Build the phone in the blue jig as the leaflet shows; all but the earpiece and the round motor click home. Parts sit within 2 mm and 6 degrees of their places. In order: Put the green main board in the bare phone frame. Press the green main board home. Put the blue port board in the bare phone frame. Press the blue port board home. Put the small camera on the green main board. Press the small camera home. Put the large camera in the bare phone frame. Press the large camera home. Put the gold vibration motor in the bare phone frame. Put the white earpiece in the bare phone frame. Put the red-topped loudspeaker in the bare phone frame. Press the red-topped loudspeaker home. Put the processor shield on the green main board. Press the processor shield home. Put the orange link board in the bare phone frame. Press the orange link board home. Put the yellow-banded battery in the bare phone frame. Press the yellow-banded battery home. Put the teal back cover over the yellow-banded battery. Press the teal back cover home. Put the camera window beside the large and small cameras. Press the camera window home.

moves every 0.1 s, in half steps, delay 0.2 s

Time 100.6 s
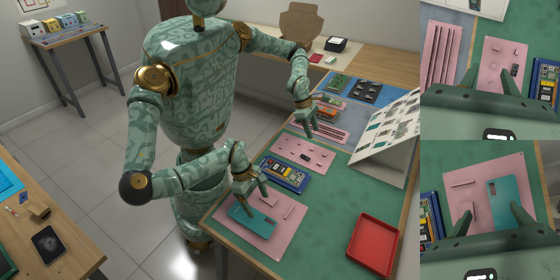C542 R533679361538588471440499420084e452620342 L600670443538586466436498423050e595620532

R487506483
R495502493
hold
hold
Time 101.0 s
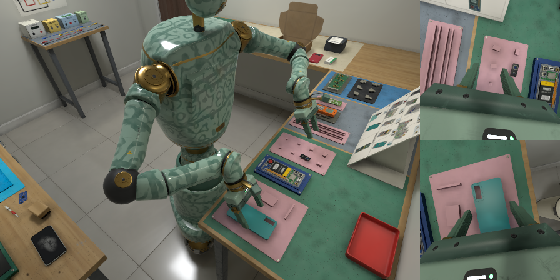C542 R529681355538588471441499419084e443618341 L600670443538586466436498423050e595620532

R499508503
R499516503501500502500
R500516500
R500512500
hold
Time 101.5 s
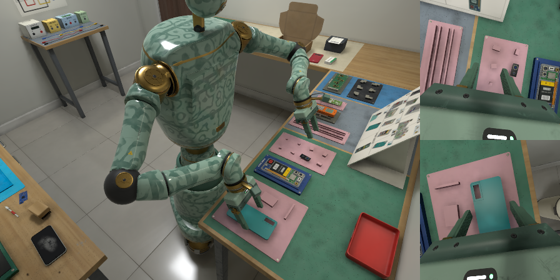C542 R529683355538588471441499419084e444619342 L600670443538586466436498423050e595620532

R500504500
R500502500
R498500501500502500486
hold
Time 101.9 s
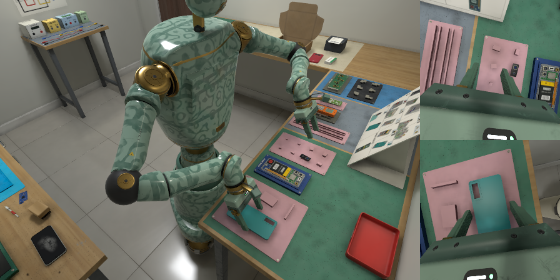C542 R529684355538588471441499419084e444619342 L600670443538586466436498423050e595620532

hold
hold
R503490503
R508474510
R519466527
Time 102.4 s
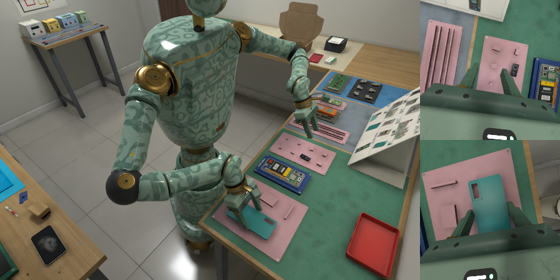C542 R529685355537588471440499420073e444619342 L600670443538586466436498423050e595620532

R534468551
R550476569
R559484582
R565492591
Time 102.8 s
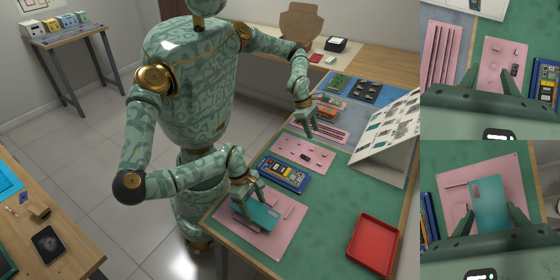C542 R533679361537588471440499420073e450620342 L600670443538586466436498423050e595620532

R565496591
R565500591
R565506593
R561508586
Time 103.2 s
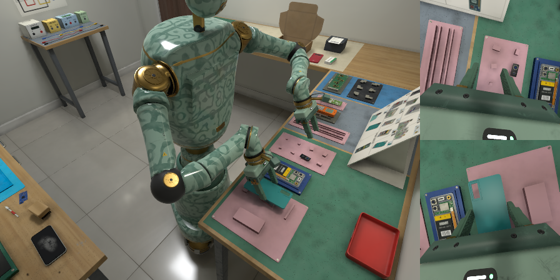C542 R547676380537588471440499420073e472626347 L600670443538586466436498423050e595620532

R553510576
R542510561
R532512545
R520508529
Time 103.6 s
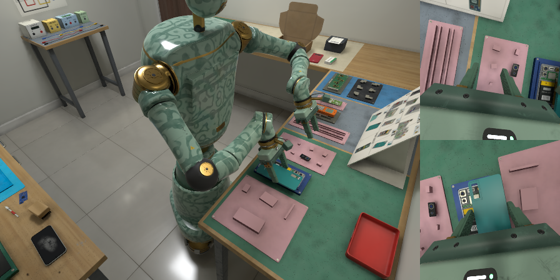C542 R560678398537588471440499420073e492630360 L600670443538586466436498423050e595620532

hold
hold
hold
hold
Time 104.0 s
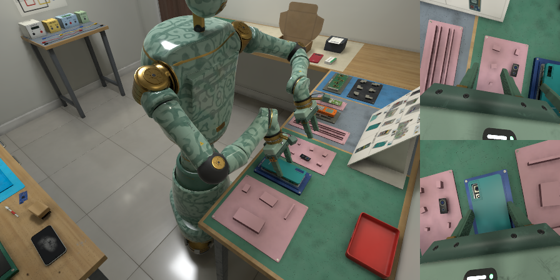C542 R565680405538588471440499420073e498631366 L600670443538586466436498423050e595620532

R500506500500502500500
R500514500
R498514501
R498510501
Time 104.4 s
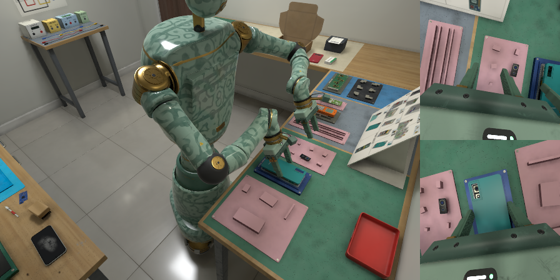C542 R565681405538588471440499420073e497632366 L600670443538586466436498423050e595620532

R498508501
R500506500500500500510
R500502500500500500506
R500498500
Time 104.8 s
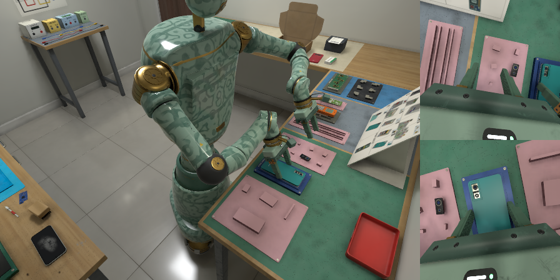C542 R565683405538588471439499420073e497633366 L600670443538586466436498423050e595620532

R498490501
R500482500
hold
R502494499
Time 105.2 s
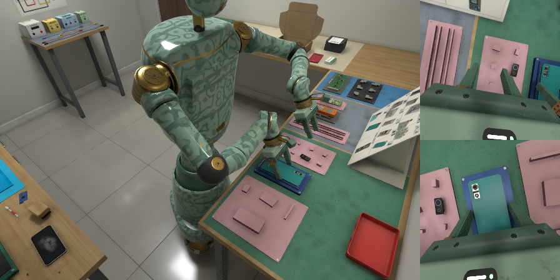C542 R565683405538588471439499420079e497633366 L600670443538586466436498423050e595620532

hold
R499498498500500500460
R497500499500500500460
R498500501500500500460
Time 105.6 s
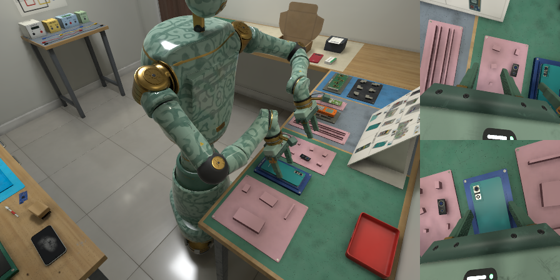C542 R566681405538588471439499420079e497632366 L600670443538586466436498423050e595620532

R501500502500500500461
R500498500
hold
R498502501
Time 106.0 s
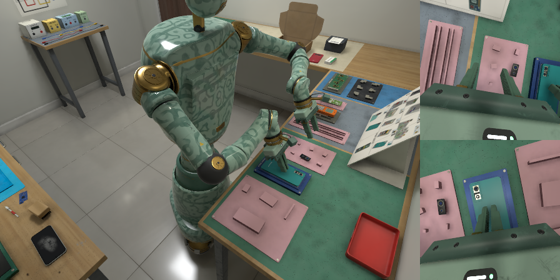C542 R566681405538588471439499420000e497632366 L600670443538586466436498423050e595620532

R498506501
R500512500
R500520500
R498524501
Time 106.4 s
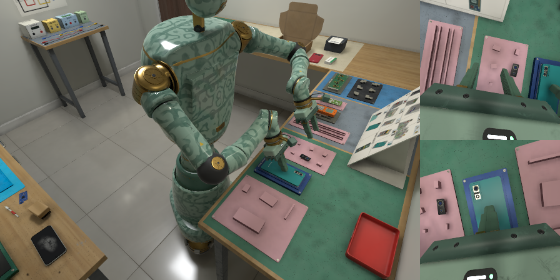C542 R565682405538588471439499420000e497632366 L600670443538586466436498423050e595620532

R498530501
R498532501
hold
hold
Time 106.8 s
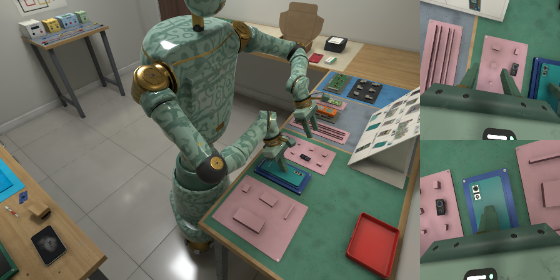C542 R566683404539587470439500420000e497633366 L600670443538586466436498423050e594620532

R498512501 L496504484500502500480
R495494498503500503540 L490508468500504500500
R482472486503498501540 L481514450500504500500
R464454467500498500540 L471518440500504500500
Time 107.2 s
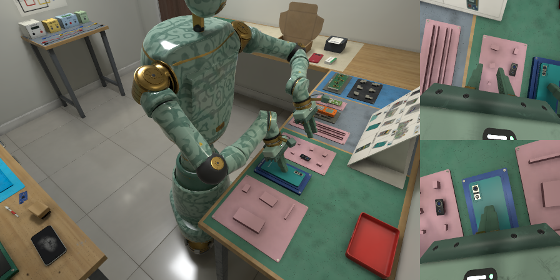C542 R565683404538587470439499420000e497633366 L599671441537586466435498424030e595620531

R444458449500498500513 L468526439500506500500
R430470435 L472532444500506500500
R424480429500498500500 L479530457499504498500
R421484427497498499500 L485524472499504498500
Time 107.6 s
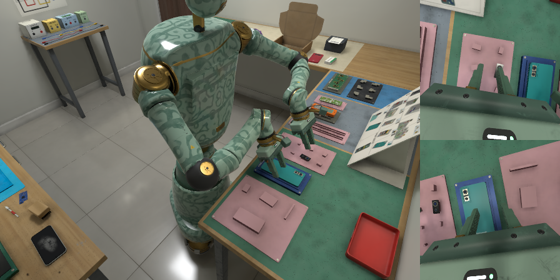C542 R557675396539587471441500420050e491629358 L594676428536587465433498426030e595626518

R421486427497498499500 L491514486
R424490429
R431494436500498500500 L500500500
R440494444
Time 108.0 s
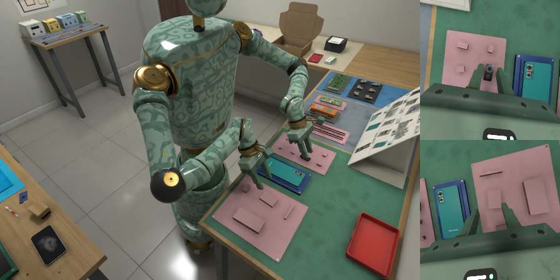C542 R540672380540587471442500419050e470624346 L591680423536586464431498428030e593630512

R456496457497498499500
R468500472
R483500483
hold
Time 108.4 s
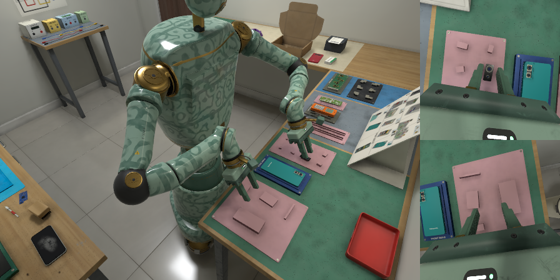C542 R528671369541586471443499418050e450618341 L591680423536586464431498428030e593630512

hold
hold
L500506500
L500514500
L498516501
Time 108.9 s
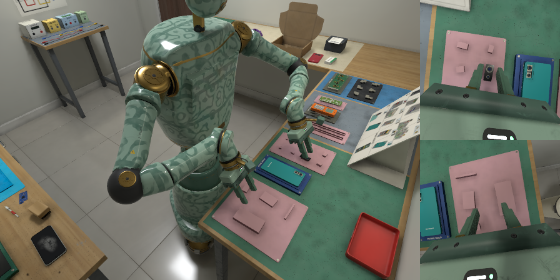C542 R527671368541586471443499418050e446617341 L591680423536586464431498428030e593630512

L498512501
L500508500
L501506502
hold
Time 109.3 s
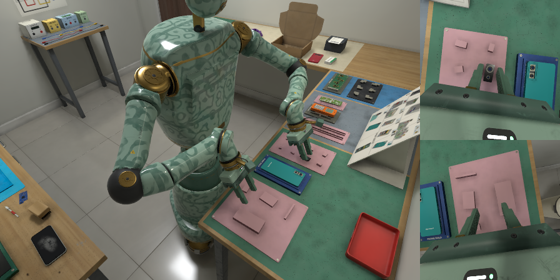C542 R527671368541587471443499418050e446617341 L591683422536586464431498428030e592631512

hold
L498500501500500500486
hold
hold
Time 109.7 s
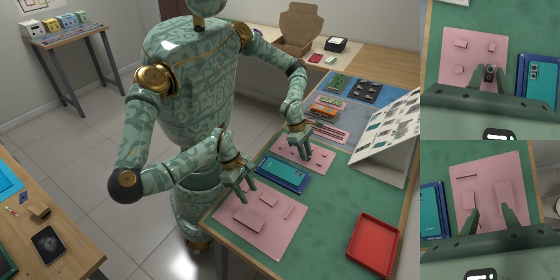C542 R527671368541586471443499418050e446617341 L592684423536586464431498428030e592631512

hold
L499496498
L496480495500498500500
L493462488
L478458464500496500500
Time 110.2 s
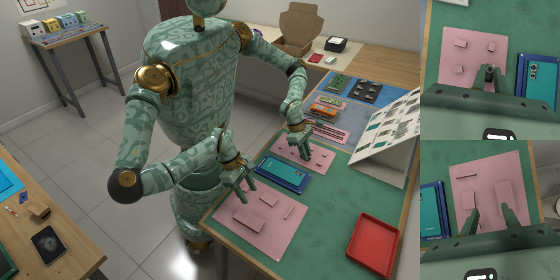C542 R527671368541587471443499418050e446617341 L591682422536586464432498427019e592631511

L463464437500492500500
L456482423500490500500
L456500423500492500500
L464512439500492500500
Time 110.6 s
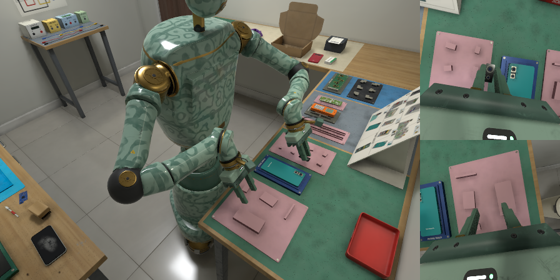C542 R527671368541586471443499418050e446617341 L586676413537586466435498424019e592630502

L475512458498492501500
L486508480
hold
L498500501500500500500
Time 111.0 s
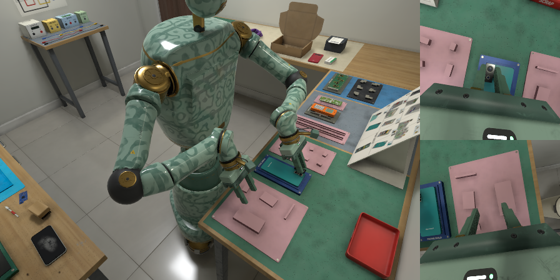C542 R527671368541587471443499418050e446617341 L579678401538587468439498421019e586632486

L501500502
L500502500
L500506500
L498512501
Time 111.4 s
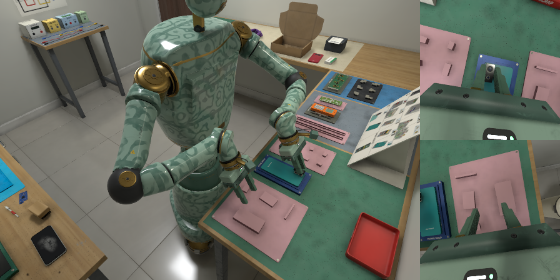C542 R527671368541586471443499418050e446617341 L579678401538587468439498421019e586633485

L500514500
L500512500
L498506501
L500504500499498498510
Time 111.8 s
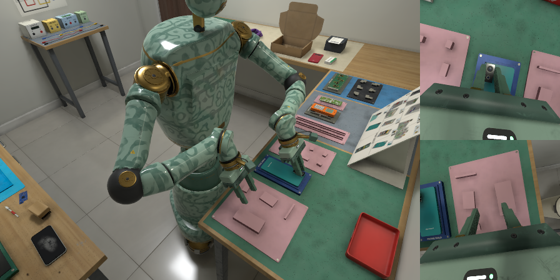C542 R527671368541587471443499418050e446617341 L579681401538587468439498421019e585633485

L500502500500500500506
L501500502500500500500
hold
L498498501
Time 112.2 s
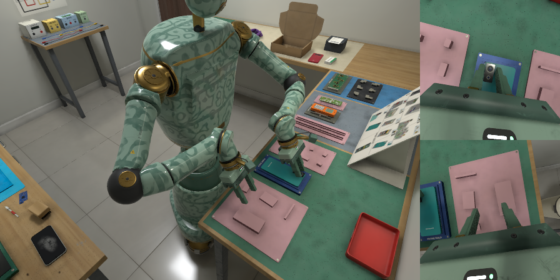C542 R527671368541586471443499418050e446617341 L579682400538587468439498420025e585634485

L498492501
L498486501
L499486503
hold
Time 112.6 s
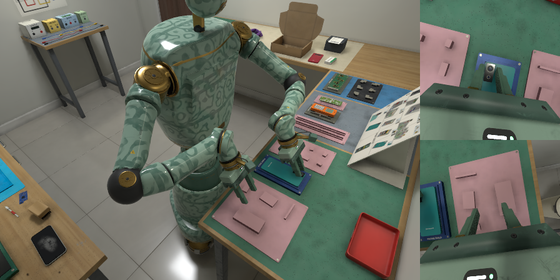C542 R527671368541587471443499418050e446617341 L579681401539587468440498420025e585634485

hold
L498500501500500500475
hold
hold
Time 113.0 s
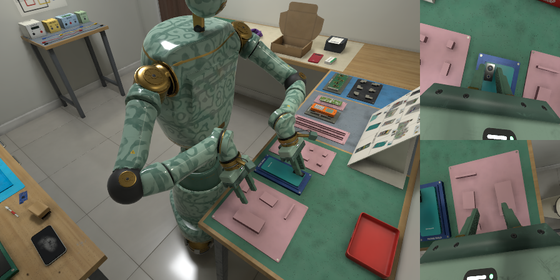C542 R527671368541587471443499418050e446617341 L578680401539586468440497420024e585633485

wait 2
L500504500
L500510500
L499516503
L499518503
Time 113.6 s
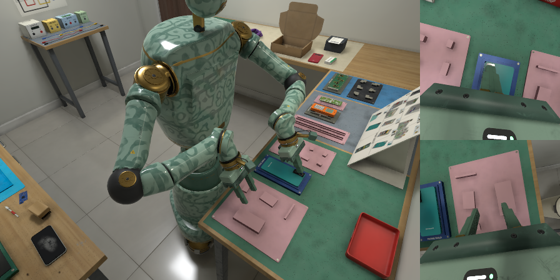C542 R527671368541586471443499418050e446617341 L578680401539586468440497420000e585634485

L499524503
R500500500 L501528502
hold
hold
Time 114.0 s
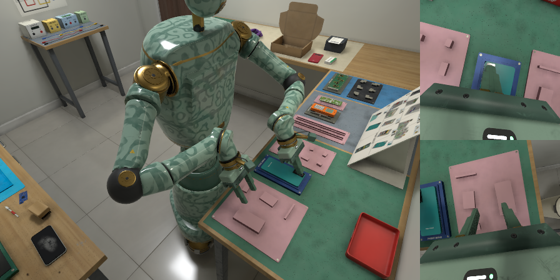C542 R527671368541586471443499418050e446617341 L578681401540586467440497420000e585634485

hold
L501510502
L500492506503500503540
L505472524503502503540
L511456547500502500540
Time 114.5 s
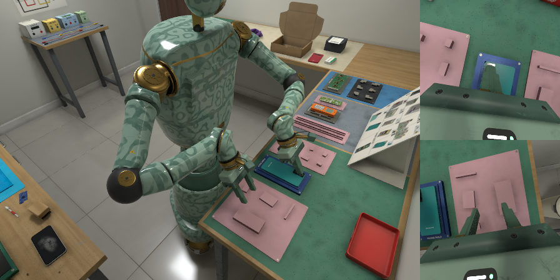C542 R526671368541586471443499418050e446617341 L578681401539586467440497420000e585634485

L515462573500502500520
L520474591
L521482599
L522484603500502500500
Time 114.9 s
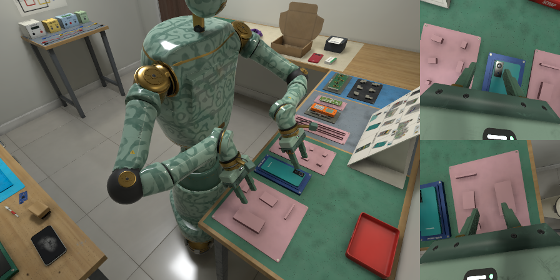C542 R527671368541586471443499418050e446617341 L580674410538586467439497421060e590631494

L521488601
L521490601502502499500
L519494589
L517496577503502501500
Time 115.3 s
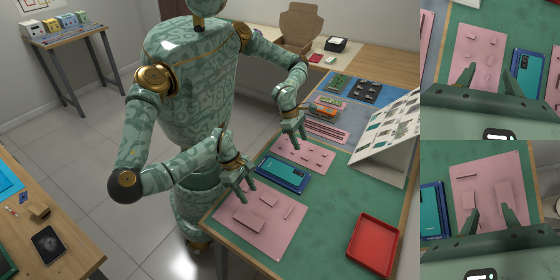C542 R527671368541586471443499418050e446617341 L585671432538586466438497422060e594627516

L512498560
L510498543500502500500
L504500522
hold
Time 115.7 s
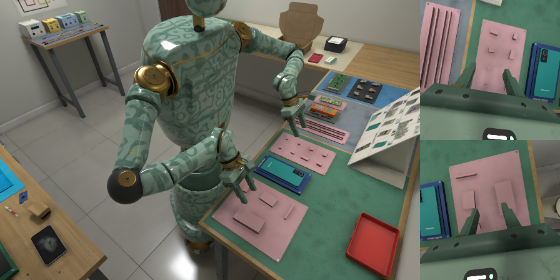C542 R527671368541586471443499418050e446617341 L589670448537587467436498423060e593621534

hold
L500498500
hold
hold
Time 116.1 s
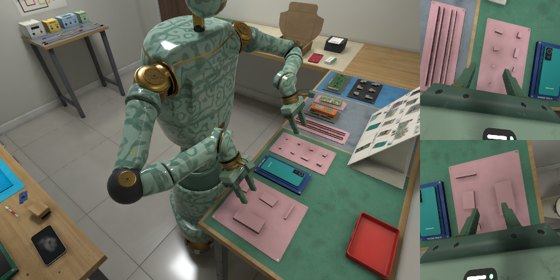C542 R527671368541587471443499418050e446617341 L589670451537586466436498423060e592620538

hold
hold
hold
hold
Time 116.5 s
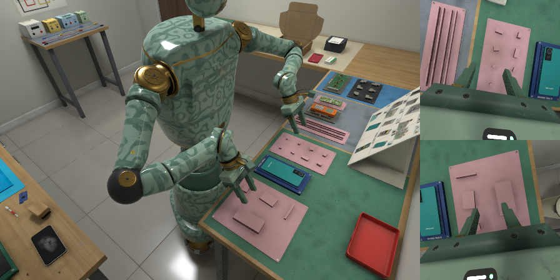C542 R527671368541586471443499418050e446617341 L589670451537586466436498423060e592620538

hold
hold
hold
hold
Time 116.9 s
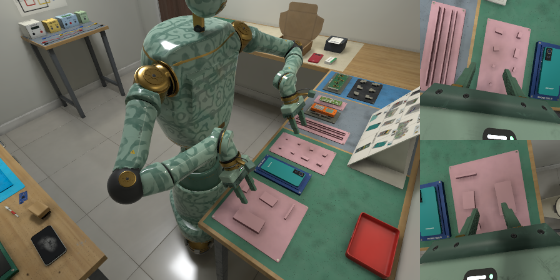C542 R527671368541586471443499418050e446617341 L589670451537586466436498423060e592620538

done
